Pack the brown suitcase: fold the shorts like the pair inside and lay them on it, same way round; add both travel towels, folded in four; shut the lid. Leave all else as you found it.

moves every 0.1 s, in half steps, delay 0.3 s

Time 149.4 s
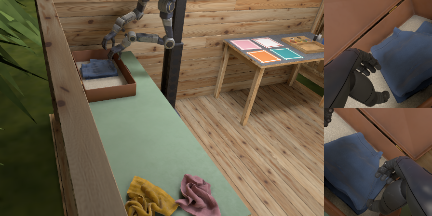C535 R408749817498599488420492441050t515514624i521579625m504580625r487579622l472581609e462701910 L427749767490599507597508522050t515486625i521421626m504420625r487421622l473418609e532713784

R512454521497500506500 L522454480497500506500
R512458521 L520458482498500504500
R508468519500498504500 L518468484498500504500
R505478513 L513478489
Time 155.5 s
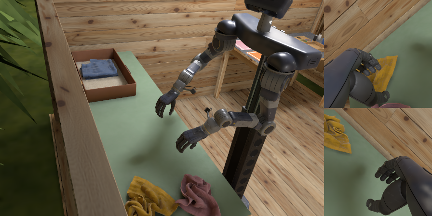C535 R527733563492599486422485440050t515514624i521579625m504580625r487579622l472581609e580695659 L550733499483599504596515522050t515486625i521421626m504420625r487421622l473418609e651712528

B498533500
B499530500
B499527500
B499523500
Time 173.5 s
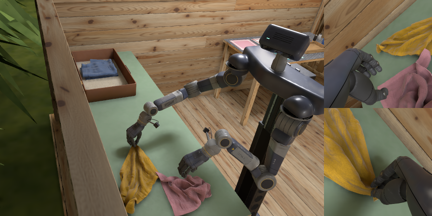C535 R484784554501600501420501440000t513536625i522550626m502552628r487547622l473549609e567718614 L549748476494600501596505528037t515479625i521427626m504427625r487427622l472424609e639743468

L472558521498492498500
L474560522500492500500
L478562520500492500500
L485552515500494500500
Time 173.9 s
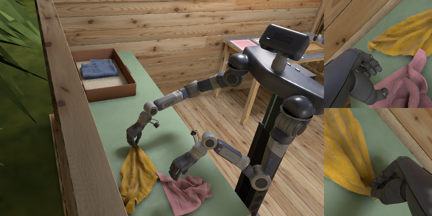C535 R484784554501600501420501440000t513536625i522550626m502552628r487547622l473549609e567718614 L542759481500600500595500532037t515479625i521427626m504427625r487427622l472424609e634742467

L491538509500496502500
L498520504
L502506500
hold
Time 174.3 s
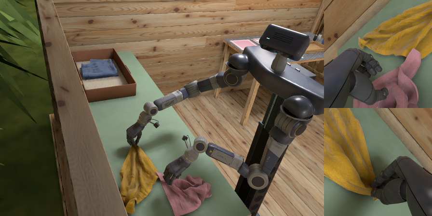C535 R484784554501600500420501440000t513536625i522550626m502552628r487547622l473549609e567718614 L536772485501600500593499537037t515479625i521427626m504427625r487427622l472424609e632742468

hold
L502500500
L502504500
L502506498
L502508498
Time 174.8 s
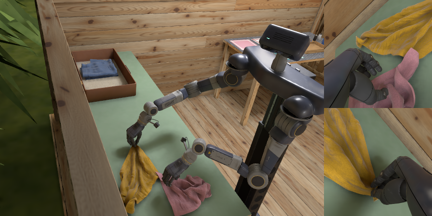C535 R484783554501600500420501440000t513536625i522550626m502552628r487547622l473549609e567718614 L536775486500600500592500538037t515479625i521427626m504427625r487427622l472424609e632742469

L502510498
L502510500502498500500
L502510498
L502510498500500500500
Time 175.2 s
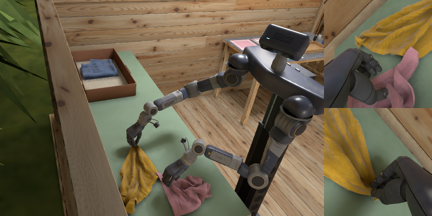C535 R484784554501600500420501440000t513536625i522550626m502552628r487547622l473549609e567718614 L535777485500600500592500538037t515479625i521427626m504427625r487427622l472424609e633742469

L502510498
L502510500
L502510500e499498494
L504510500
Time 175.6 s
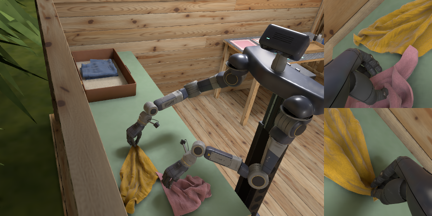C535 R484784554501600500420501440000t513536625i522550626m502552628r487547622l473549609e567718614 L535779485500600500592500539037t515479625i521427626m504427625r487427622l472424609e633743469

L502510498
L502510498
L502510498
L502512500
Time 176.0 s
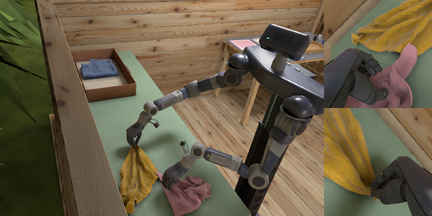C535 R484784554501600500420501440000t513536625i522550626m502552628r487547622l473549609e567718614 L536782485500600500592500539037t515479625i521427626m504427625r487427622l472424609e634743469

L502512500
L502510500
L502510498
L504510498
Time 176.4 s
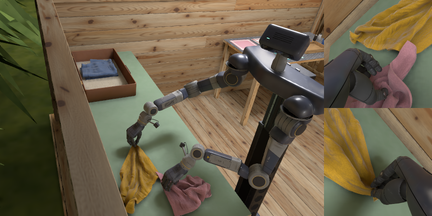C535 R484784554501600500420501440000t513536625i522550626m502552628r487547622l473549609e567718614 L535784485500600500592500539037t515479625i521427626m504427625r487427622l472424609e634743469

L504512498
L502512498
L502498498
hold
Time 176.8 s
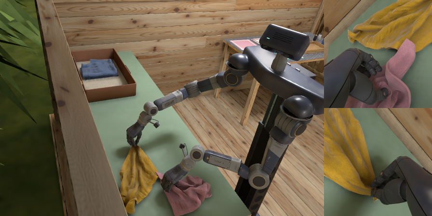C535 R484783554501600500420501440000t513536625i522550626m502552628r487547622l473549609e567718614 L535786485500600500592500539037t515479624i521427626m504427625r487427622l472424609e634743469

hold
hold
hold
hold
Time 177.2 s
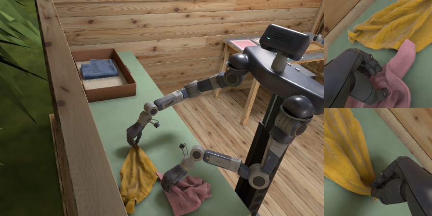C535 R484784554501600500420501440000t513536625i522550626m502552628r487547622l473549609e567718614 L535786485500600500592500539037t515479624i521427626m504427625r487427622l472424609e634743469

hold
R500498502
R499498508
R499498510
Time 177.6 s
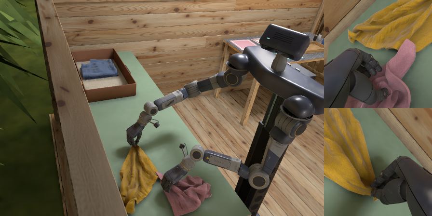C535 R484783554501600500420501440000t513536625i522550626m502552628r487547622l473549609e567718614 L535786485500600500592500539037t515479624i521427626m504427625r487427622l472424609e634743469

R497498510500502500500
R497498510
R497498510
R497498512
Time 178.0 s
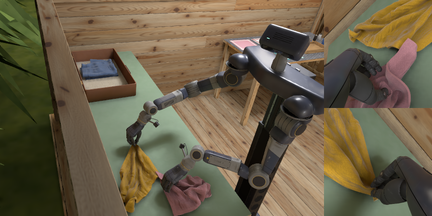C535 R483783556501600500420501440000t513536625i522550626m502552628r487547622l473549609e567718615 L535786485500600500592500539037t515479624i521427626m504427625r487427622l472424609e634743469

R499498510500502500500
R499498510
R497498510
R497498510
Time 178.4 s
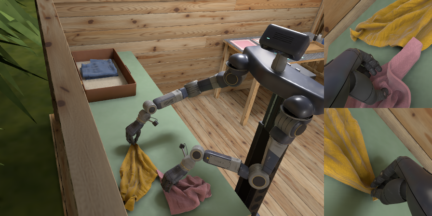C535 R482783559501600500419501441000t513536625i522550626m502552628r487547622l473549609e567718615 L535786485500600500592500539037t515479624i521427626m504427625r487427622l472424609e634743469

R497498510
R497498510500502502500
R497498510
R499498510
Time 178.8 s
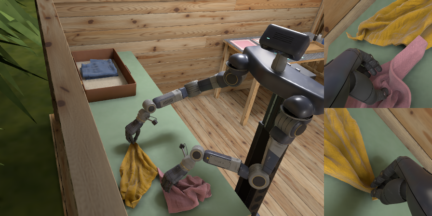C535 R481783561501600500419501441000t513536625i522550626m502552628r487547622l473549609e567718615 L535786485500600500592500539037t515479624i521427626m504427625r487427622l472424609e634743469

R499498510
R499498510502502500500
R499498510
R499498510
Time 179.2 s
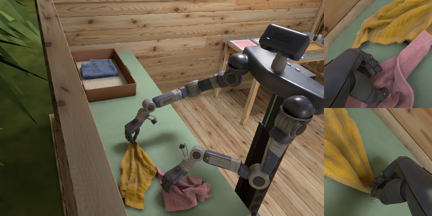C535 R480783563500600500419500442000t513536625i522550626m502552628r487547622l473549609e568718616 L535786485500600500592500539037t515479625i521427626m504427625r487427622l472424609e634743469

R497496510
R497496510
R497498510500502500500
R499498510
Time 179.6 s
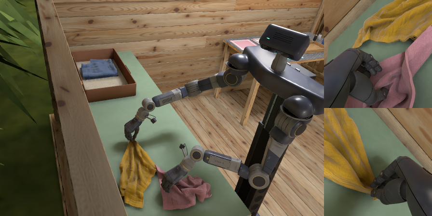C535 R479783565500600501418500443000t513536625i522550626m502552628r487547622l473549609e568718616 L535786485500600500592500539037t515479625i521427626m504427625r487427622l472424609e634743469

R499498510
R497498510
R497498510
R499498508500502500500
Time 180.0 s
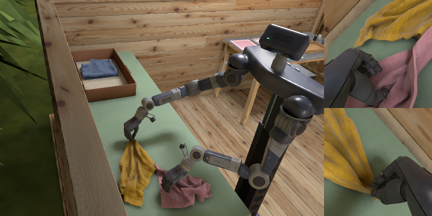C535 R478783568500600500418500443000t513536625i522550626m502552628r487547622l473549609e568717616 L535786485500600500592500539037t515479625i521427626m504427625r487427622l472424609e634743469

R499498510
R497496510
R497496510
R499498510e494492501
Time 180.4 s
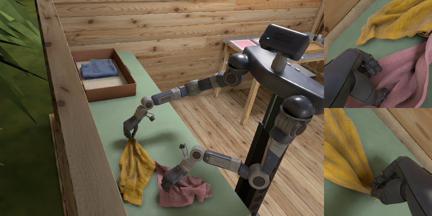C535 R477784570500600500417500444000t513536625i522550626m502552628r487547622l473549609e568717616 L535786485500600500592500539037t515479625i521427626m504427625r487427622l472424609e634743469

R499498510500502500500
R497498510
R497498508i496473485
R499498508
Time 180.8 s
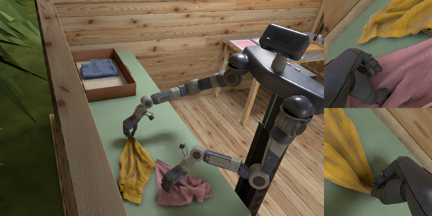C535 R476783572500600500417500444000t513536625i522550626m502552628r487547622l473549609e567716617 L535786485500600500592500539037t515479625i521427626m504427625r487427622l472424609e634743469

R499498510
R499498510500502500500
R497496510
R497496510
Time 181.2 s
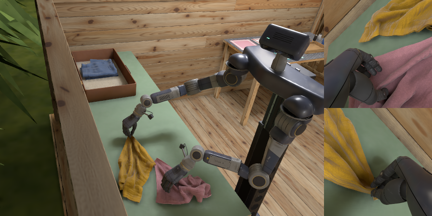C535 R475783575500600500417500445000t513536625i522550626m502552628r487547622l473549609e567716617 L535786485500600500592500539037t515479625i521427626m504427625r487427622l472424609e634743469

R499498510
R499498510500502502500
R499498510
R499498508
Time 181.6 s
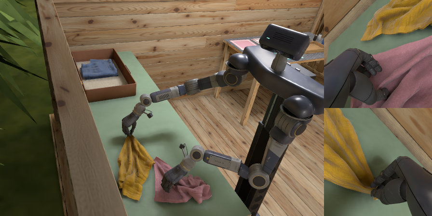C535 R474783577501600500416500445000t513536625i522550626m502552628r487547622l473549609e567716617 L535786485500600500592500539037t515479625i521427626m504427625r487427622l472424609e634743469

hold
hold
hold
hold
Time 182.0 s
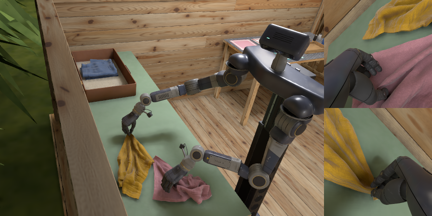C535 R473783579500600500416500446000t513536625i522550626m502552628r487547622l473549609e567716617 L535786485500600500592500539037t515479625i521427626m504427625r487427622l472424609e634743469

hold
R502498498
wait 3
L504502500
L504506500
L502506500
L502506498
L502506498
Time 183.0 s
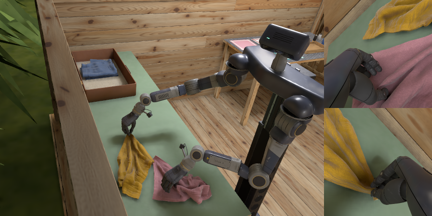C535 R473783579500600500416500446000t513536625i522550626m502552628r487547622l473549609e567716617 L535787485500600500592500539037t515479625i521427626m504427625r487427622l472424609e634743469

L502506498
L502506498
R502498498 L502508498
L504510498t500499500
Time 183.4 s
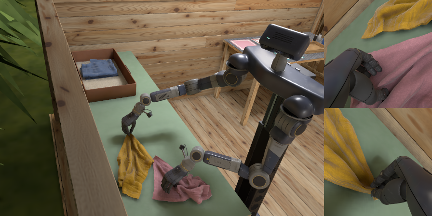C535 R473783579500600500416500446000t513536625i522550626m502552628r487547622l473549609e567716617 L535788485500600500592500539037t515480625i521427625m504427625r487427622l472424609e635743469

hold
L504510498m500499501
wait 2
Lt500498500
Lm500498501
L504512498
Lm500498500
hold
Li500499500
Lt500497499m500498501
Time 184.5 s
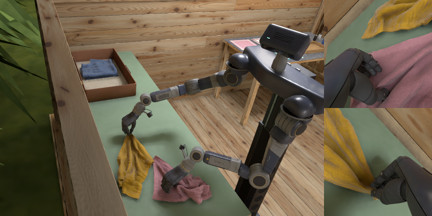C535 R473783579500600500416500446000t513536625i522550626m502552628r487547622l473549609e567716617 L535788485500600500592500539037t515480625i521428625m504427625r487427622l472424609e635743469

Lm500498501
hold
R500498502
R498498504
R495498506 Li500498500m500497501
R495498508
R495498508 Lt501499501
R495498508
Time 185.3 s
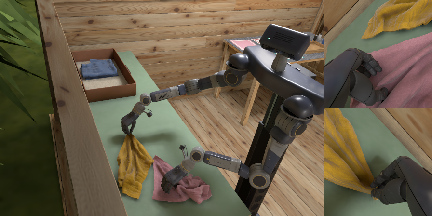C535 R473783580500600500416500446000t513536625i522550626m502552628r487547622l473549609e566715617 L535788485499600500592501539036t515479624i521428625m504428625r487427622l472424609e635743469

R495498508
R495498508502500500500 Li500499501
R495498508
R495498508
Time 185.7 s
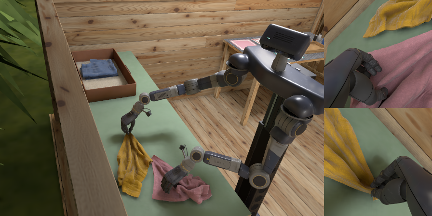C535 R472783581500600500416500446000t513536625i522550626m502552628r487547622l473549609e566715616 L535788485499600500592501539036t515478624i521427625m504427625r487427622l472424609e635743469

R495500510 Lt501500500
R495500510
R495498508
R495498508 Li501498500
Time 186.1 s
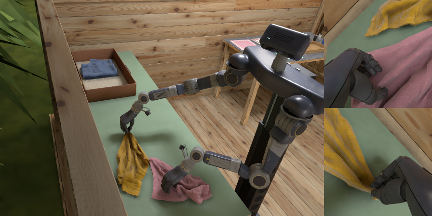C535 R470783583500600500416500446000t513536625i522550626m502552628r487547622l473549609e565714616 L535788485500600500592500539036t515479625i521427626m504427625r487427622l472424609e634743469

R495498510
R495498510
R495498510
R493498509 Li499499501
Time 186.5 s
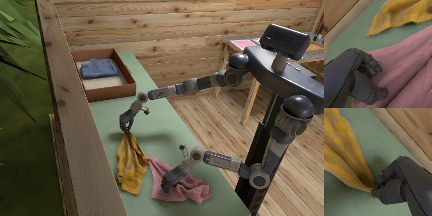C535 R469783585500600500416500446000t514536625i522550626m502552628r487547622l473549609e564714615 L535788485499600500592501539036t515479624i521427625m504427625r487427622l472424609e634743469

R493498509 Lt502500500
R495498510 Li499500500
R495498512 Lm500499501
R495498510
